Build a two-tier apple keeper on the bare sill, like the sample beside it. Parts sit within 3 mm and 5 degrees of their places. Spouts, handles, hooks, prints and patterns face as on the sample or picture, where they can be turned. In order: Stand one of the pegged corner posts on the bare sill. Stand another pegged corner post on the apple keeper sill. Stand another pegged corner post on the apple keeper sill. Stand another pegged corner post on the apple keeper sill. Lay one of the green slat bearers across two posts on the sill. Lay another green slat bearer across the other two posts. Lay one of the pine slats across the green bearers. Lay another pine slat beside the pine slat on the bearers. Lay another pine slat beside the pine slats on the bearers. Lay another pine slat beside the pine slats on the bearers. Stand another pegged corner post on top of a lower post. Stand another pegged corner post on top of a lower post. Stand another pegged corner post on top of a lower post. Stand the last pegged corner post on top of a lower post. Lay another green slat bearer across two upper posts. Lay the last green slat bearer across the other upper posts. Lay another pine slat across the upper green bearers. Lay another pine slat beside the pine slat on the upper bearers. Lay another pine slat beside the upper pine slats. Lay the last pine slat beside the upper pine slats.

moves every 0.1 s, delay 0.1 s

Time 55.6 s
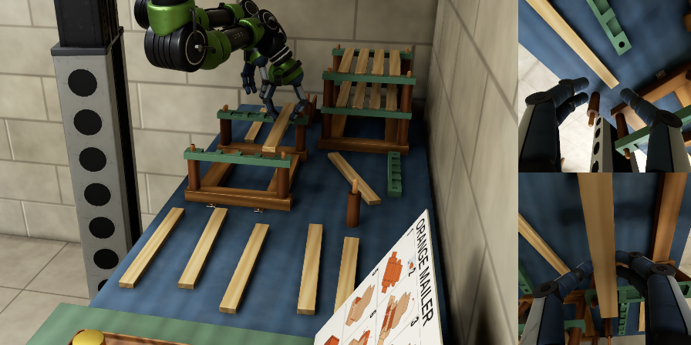C526 R519634615498600499402498522026t500478645i512521647m488521646e460570544 L501638684500600500554500416043t500531646i512470647m488470646e438568632

R497506503
R498503500
hold
hold
hold
R499501499499500500500
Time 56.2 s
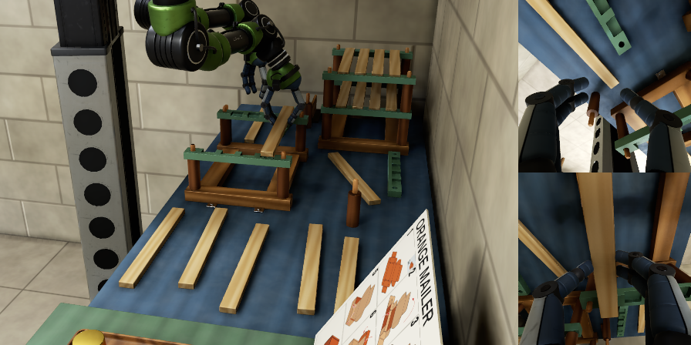C526 R518636615497600500402498522026t500478645i512521647m488521646e460570544 L501638683500600500554500416043t500531646i512470647m488470646e438568632

R499503499497499501500
R499505499
R498507499497500501500
R498508499498500500500
R499508499
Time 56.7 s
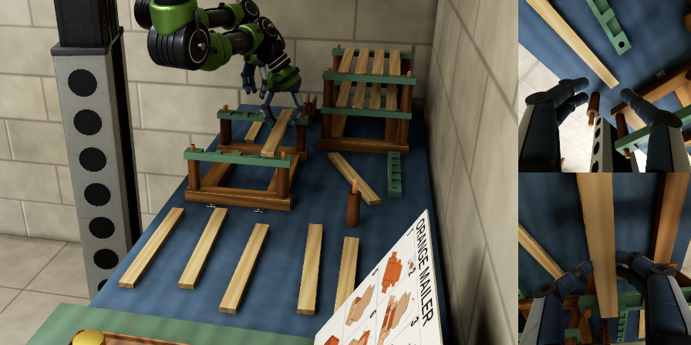C526 R518638615496600497402497521026t500478645i512521647m488521646e461570546 L501638683500600500554500416043t500531646i512470647m488470646e438568632

R499507499
R500505499
hold
hold
R499500499
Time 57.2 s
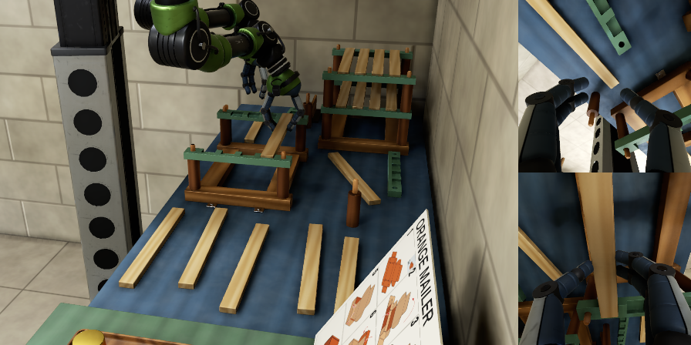C526 R518640615497600496402498521026t500478645i512521646m488521646e461570546 L501638683500600500554500416043t500531646i512470647m488470646e438568632

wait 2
Rt500511497i500491497m500491497
Rt500501500i500499500m500499500
Rt500499500i500501500m500501500
R499499499t500497500i500503500m500503500
R500494499t500497500i500504500m500504500
R500488499t500495500i500507500m500507500
R501479497500502500500i500505500m500505500
R502473493500505499500
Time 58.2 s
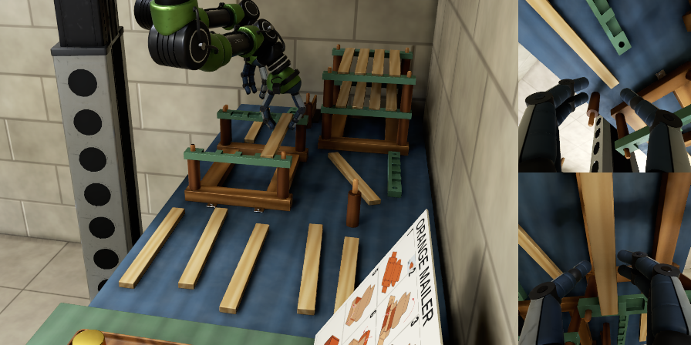C526 R518637615497600496402498521039t500471645i512528647m488528647e461570546 L501638683500600500554500416043t500531646i512470647m488470646e438568632

R507473481500514499500
R513478468501523498500
R519488452501534498500
R524498440501543497500
R525507431500549497500
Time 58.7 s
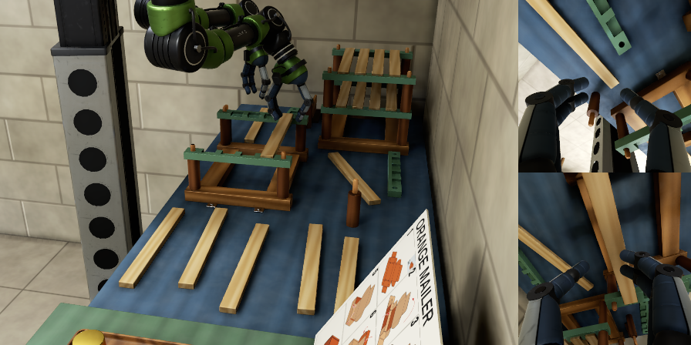C526 R524630602498600499415499553041t500470645i512529647m488529647e460570542 L501638683500600500554500416043t500531646i512470647m488470646e438568632

R525514426500552497500
R522519424500553496500
R519523423500553496500
R514526422500552496500
R510528421500551497500
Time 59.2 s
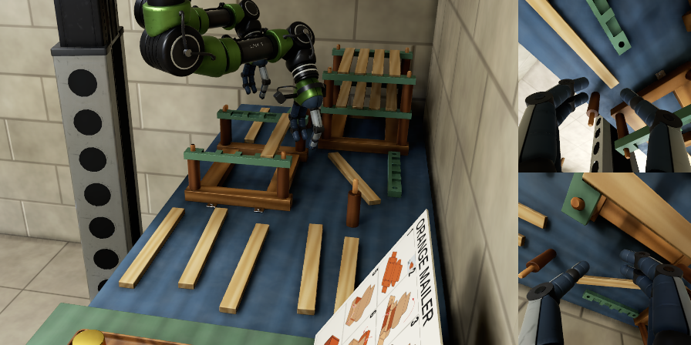C526 R533637571502600500472500596041t500470645i512529647m488529647e458570538 L502638683500600500554500416043t500531646i512470647m488470646e438568632

R506530421501550497500
R503530422501550497500
R500530422501551496500
R498528421501552497500
R495525421502556498500
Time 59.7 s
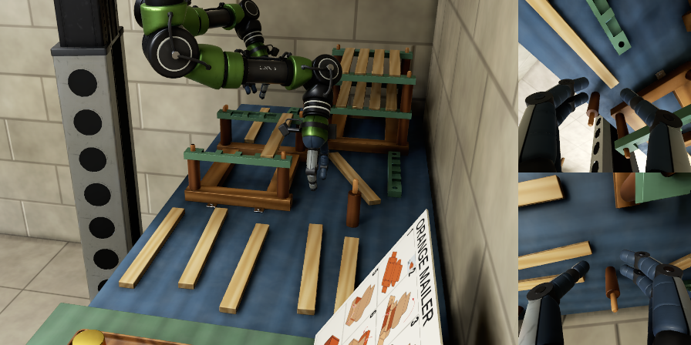C526 R535649540506600500542498591041t500470645i512529647m488529647e458570537 L501638683500600500554500416043t500531646i512470647m488470646e438568632

R493521421502559499500
R491515424503563500500
R489509429503564502500
R489506438502560503500
R490506448501554504500
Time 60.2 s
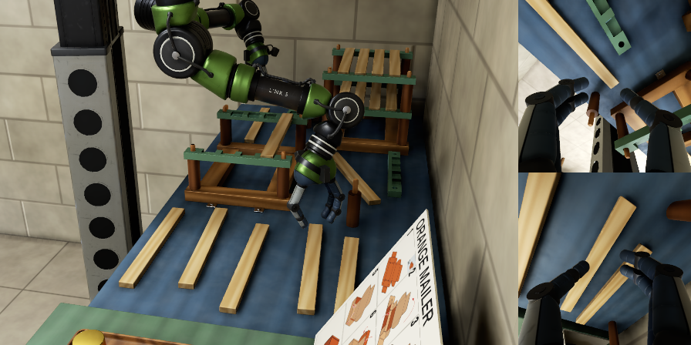C526 R531656510505600500596496528041t500470645i512529647m488529647e467570534 L502638683500600500554500416043t500531646i512470647m488470646e438568632

R491509462501542504500
R493512473501531504500
R496512485500518502500
R498509493500509501500
R499505498
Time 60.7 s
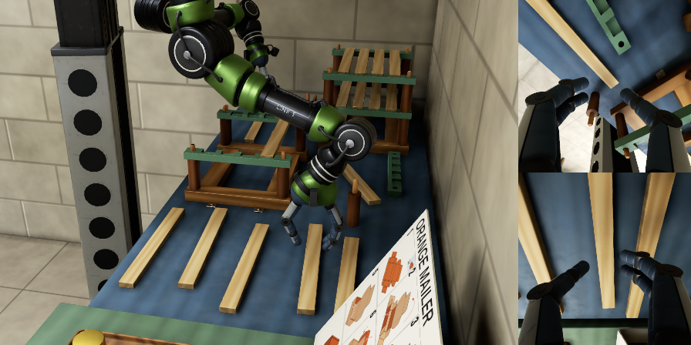C526 R529660499500600500599500486041t500470645i512529647m488529647e474568529 L502638683500600500554500416043t500531646i512470647m488470646e438568632

hold
hold
R499500500
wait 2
R499505500
R499511501
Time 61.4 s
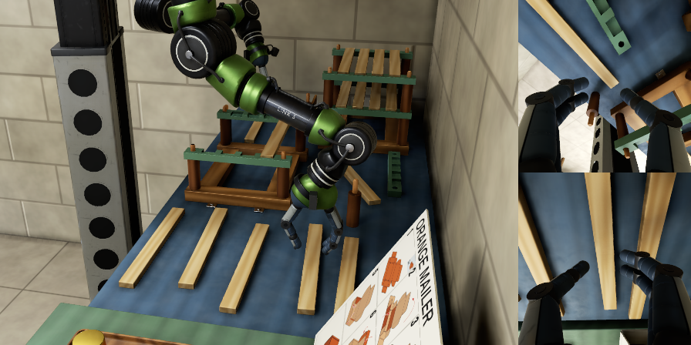C526 R529661499500600500599500485041t500470645i512529647m488529647e475568528 L501638683500600500554500416043t500531646i512470647m488470646e438568632

R499519501
R500524501
R500523501
R500518501
R499511500
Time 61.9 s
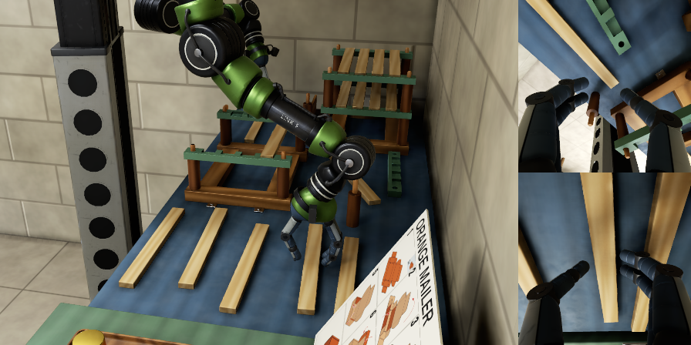C526 R529669499500600500599500485041t500470645i512529647m488529647e479567526 L502638683500600500554500416043t500531646i512470647m488470646e438568632

R499505500
hold
hold
hold
Rt500503501i500495500m500496500
R499500499t500504501m500495500
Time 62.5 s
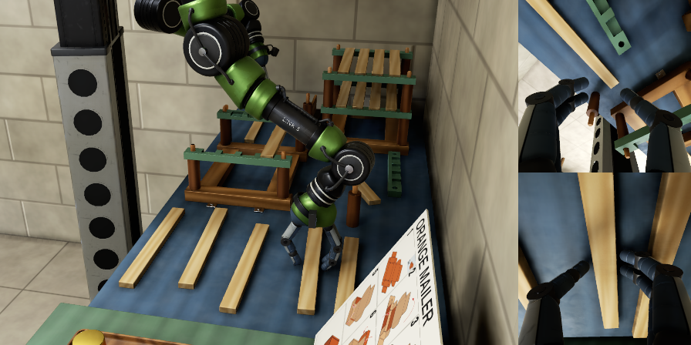C526 R529671499500600500599500485041t500470645i512529647m488529647e481566525 L501638683500600500554500416043t500531646i512470647m488470646e438568632

Rt500505500i500495500m500495500
Rt500506500i500495500m500495500
Rt500506500i500495500m500495500
R499499500t500505500i500494500m500495500
R499495500t500504499i500497499m500497499
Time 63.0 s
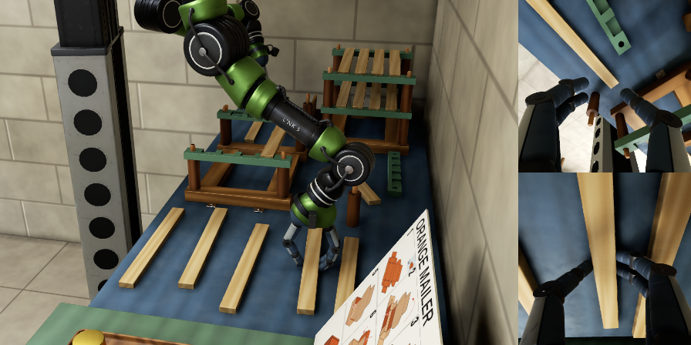C526 R529671499500600500599500485029t500476646i512523647m488523647e482566525 L501638683500600500554500416043t500531646i512470647m488470646e438568632

R499490501t500510496i500492497m500493497
R499480503500496500500t500517493i500488495m500488495
R497471507500490499500t500518492i500486495m500487495
R493462519500475498500t500517494m500486496
R490457531500460498500i500485495
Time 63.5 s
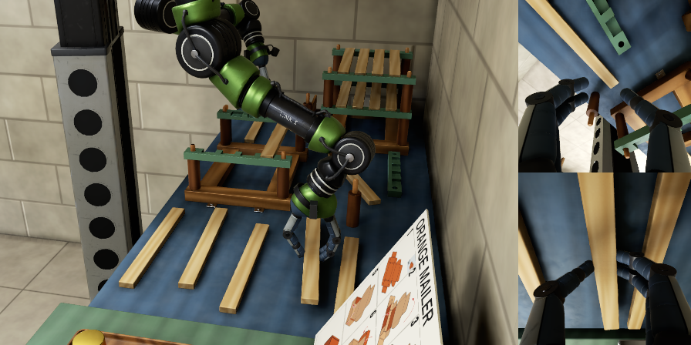C526 R529663501501600500600499495026t500479645i512522647m488522646e474568529 L502638683500600500554500416043t500531646i512470647m488470646e438568632

R486455544499446498500
R484454553499437498500 L499500501
R481453560499432498500
R480453565499431499500
R480455568499433500500
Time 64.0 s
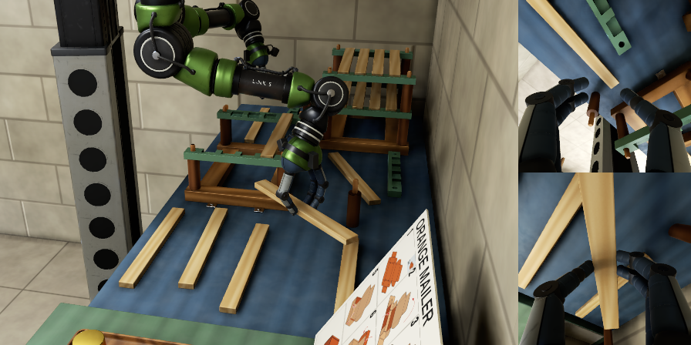C526 R523645522504600501571497571026t500479645i512522647m488522647e449570537 L501638683500600500554500416043t500531646i512470647m488470646e438568632

R480458570499436500500
R481463571499439501500
R481468572499442501500
R481474575500443501500
R481479578500443501500
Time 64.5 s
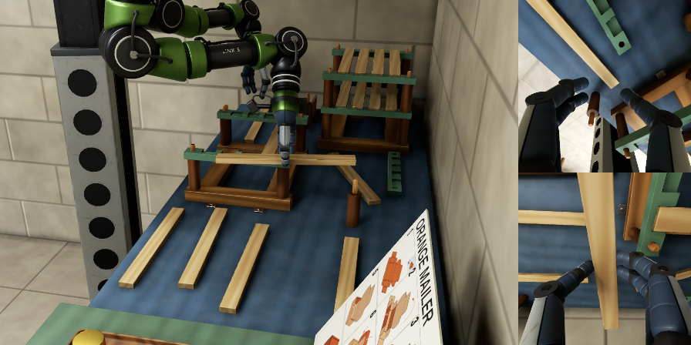C526 R516630550502600500493500600026t500479645i512522647m488522647e438568527 L501638683500600500554500416043t500531646i512470647m488470646e438568632

R480485581501443501500
R480491583500443501500
R480498584501444502500
R480504584501445502500
R481509579501449502500
